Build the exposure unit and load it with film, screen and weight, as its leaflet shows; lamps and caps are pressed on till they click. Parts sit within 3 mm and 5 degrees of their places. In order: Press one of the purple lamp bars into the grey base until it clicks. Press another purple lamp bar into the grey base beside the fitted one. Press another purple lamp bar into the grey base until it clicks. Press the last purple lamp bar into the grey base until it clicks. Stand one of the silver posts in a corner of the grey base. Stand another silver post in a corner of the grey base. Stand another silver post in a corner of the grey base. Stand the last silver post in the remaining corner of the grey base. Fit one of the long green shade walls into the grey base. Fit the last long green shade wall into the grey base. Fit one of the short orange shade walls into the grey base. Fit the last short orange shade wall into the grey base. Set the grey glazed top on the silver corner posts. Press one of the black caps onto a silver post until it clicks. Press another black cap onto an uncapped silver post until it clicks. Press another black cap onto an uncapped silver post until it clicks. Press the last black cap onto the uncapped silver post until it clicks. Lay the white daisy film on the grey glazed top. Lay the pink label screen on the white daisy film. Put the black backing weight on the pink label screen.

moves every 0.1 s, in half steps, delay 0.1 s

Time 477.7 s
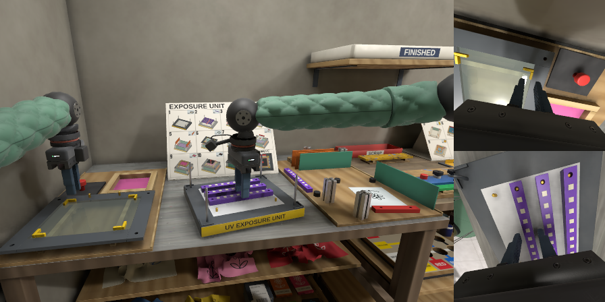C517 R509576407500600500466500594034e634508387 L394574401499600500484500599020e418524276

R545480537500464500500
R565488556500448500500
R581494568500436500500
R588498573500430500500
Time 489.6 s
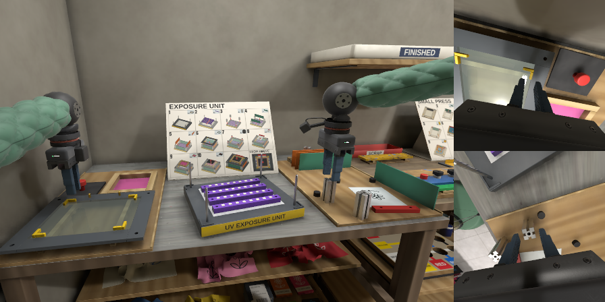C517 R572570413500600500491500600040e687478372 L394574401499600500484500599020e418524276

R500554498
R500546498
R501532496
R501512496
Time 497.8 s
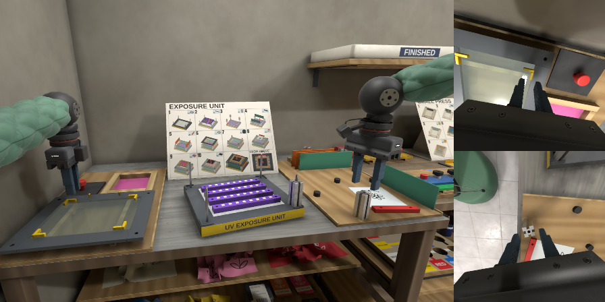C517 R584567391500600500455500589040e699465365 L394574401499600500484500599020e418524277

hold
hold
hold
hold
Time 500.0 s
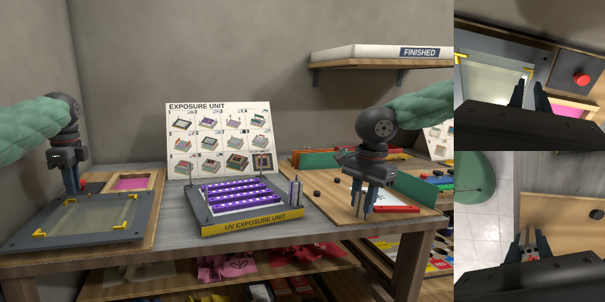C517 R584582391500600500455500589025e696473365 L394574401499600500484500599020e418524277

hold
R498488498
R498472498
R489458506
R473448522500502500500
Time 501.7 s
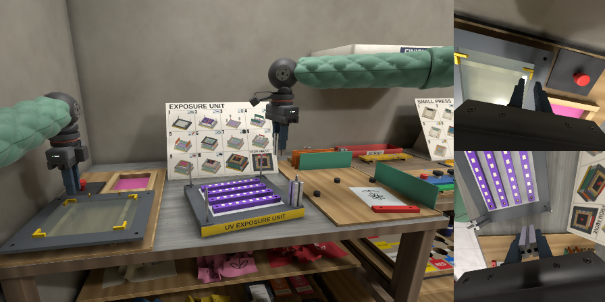C517 R536551436500600499466500594026e654490389 L394574401499600500484500599020e418524276

R461498531
R482514514502502500500
R495518503
R498508498
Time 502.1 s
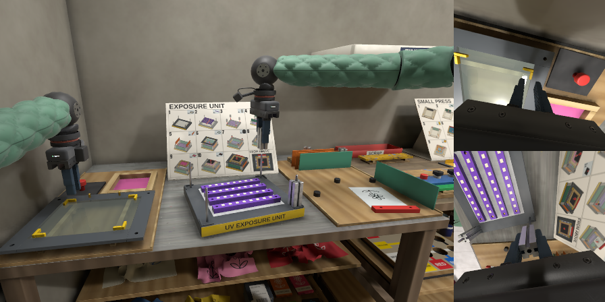C517 R527551444500600500468500595026e643492393 L394574401499600500484500599020e418524276

R498500498
hold
hold
hold
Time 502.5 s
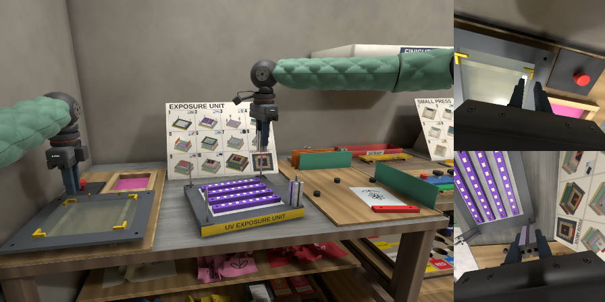C517 R526553444500600500468500595026e643492393 L394574401499600500484500599020e418524276

hold
hold
R503496496
hold
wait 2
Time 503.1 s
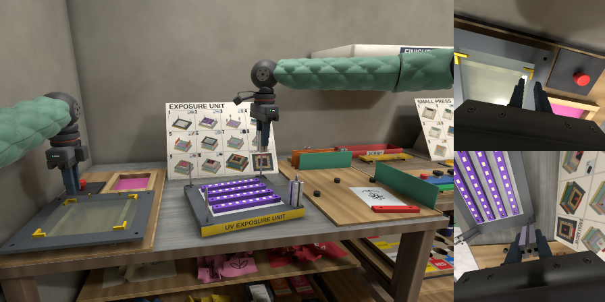C517 R527553444500600500468500595026e643492392 L394574401499600500484500599020e418524276

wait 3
R500500498
R500506498
R498512498
R498514498
R500508498
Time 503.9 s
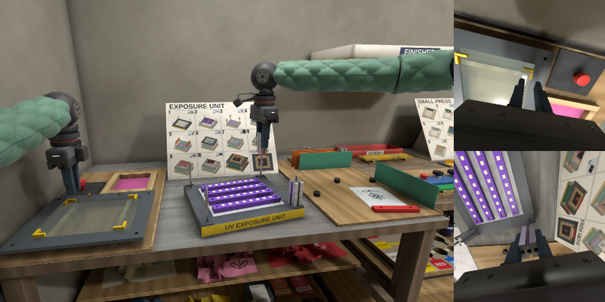C517 R527555444500600500468500595026e643493392 L394574401499600500484500599020e418524276

hold
hold
R500508498
R500526498
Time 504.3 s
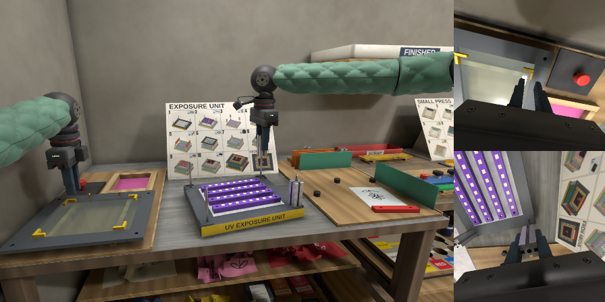C517 R527556444500600500468500595026e643494392 L394574401499600500484500599020e418524276

R500548498
R500562498
R500562498
R502556498
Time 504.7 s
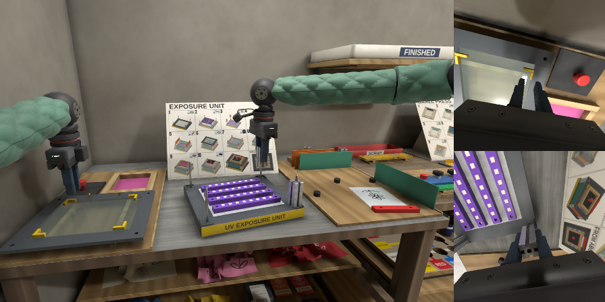C517 R527568444500600500468500595026e641498391 L394574401499600500484500599020e418524276

R502540498
R502524498
R500508498
hold
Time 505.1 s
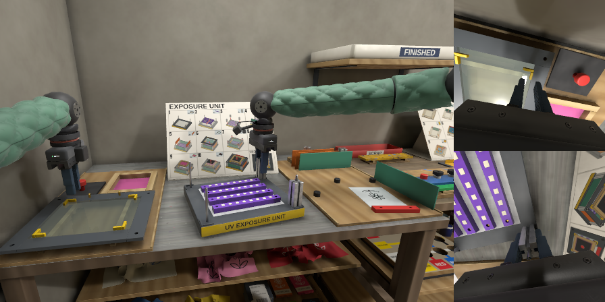C517 R527576444500600500468500595026e640501389 L394574401499600500484500599020e418524276

hold
R500498498500500500510
hold
hold
hold
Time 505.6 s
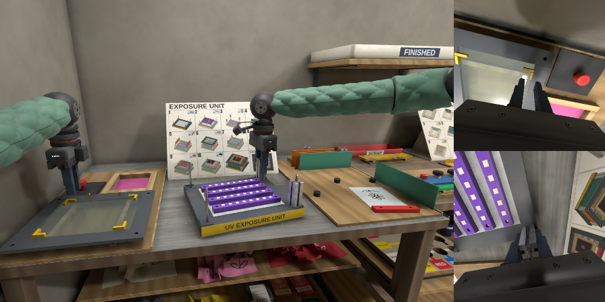C517 R527576444500600500468500595035e640502389 L394574401499600500484500599020e418524276

hold
hold
R501486496
R500470498
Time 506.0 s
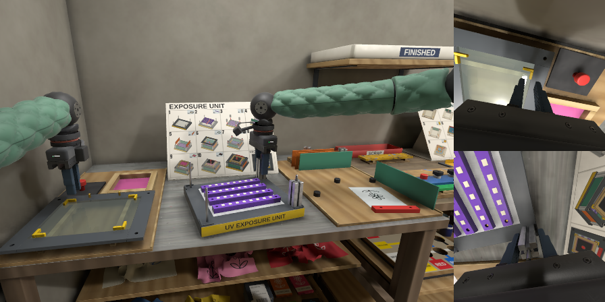C517 R527576444500600500468500595036e640501389 L394574401499600500484500599020e418524276

R500448498
R502426498e496474514
R508428501500504500504
R516450502500512500500
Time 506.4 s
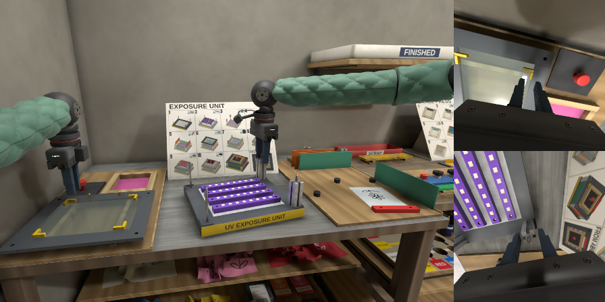C517 R527565445500600500468500595036e642498390 L394574401499600500484500599020e418524276

R525474506500528500500
R541482512500548500500
R552488518500564500500
R560492521500570500500
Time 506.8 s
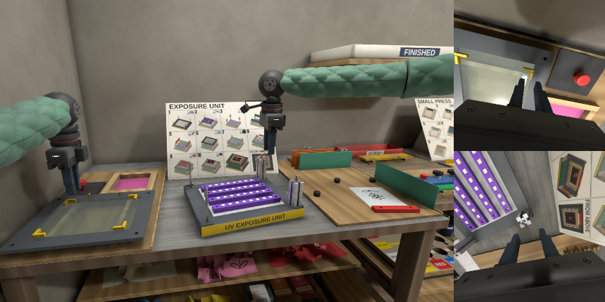C517 R534560447499600500494500600040e647495390 L394574401499600500484500599020e418524276

R559496525500568500500
R547498523500558500500
R546500533500556498500
R551502550500562498500e496502501
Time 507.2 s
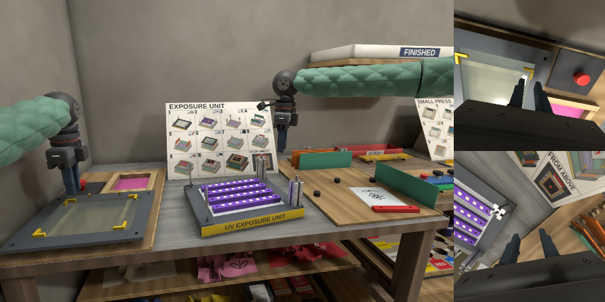C517 R546559453500600500542500591040e654494387 L394574401499600500484500599020e418524276

R556506561500568500500
R557506569500574500500
R556508573500574500500
R558508575502576500500
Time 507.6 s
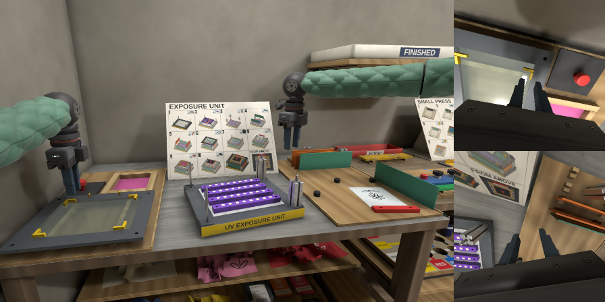C517 R558562467500600500582500558040e656494386 L394574401499600500484500599020e418524276

R556508573502576500500
R558506575502578500500
R558506575502576500500e457508516
R556508573500574500500e451504519
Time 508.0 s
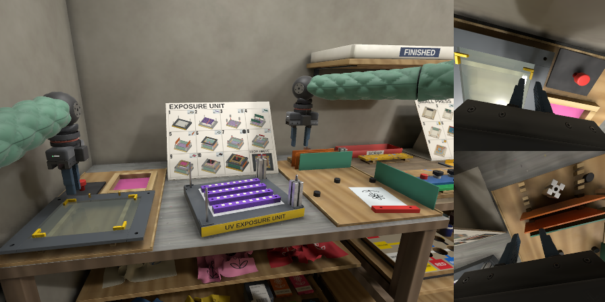C517 R572565486500600500600500497040e652496387 L394574401499600500484500599020e418524276

R549506564500566500500
R541504552502552498500
R532502541502538498500
R524504532502528498500
